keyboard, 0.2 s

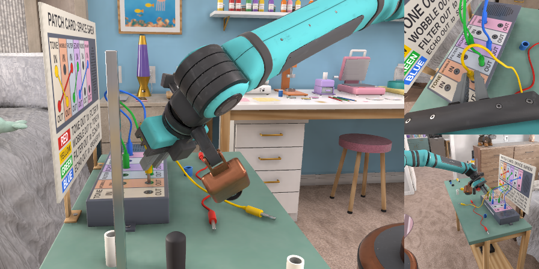R -93 206 624, -47 72 51, 73 0 68, 12. Camera 300, 0 24 97, 100 -1 0

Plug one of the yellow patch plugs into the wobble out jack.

> f2 x12
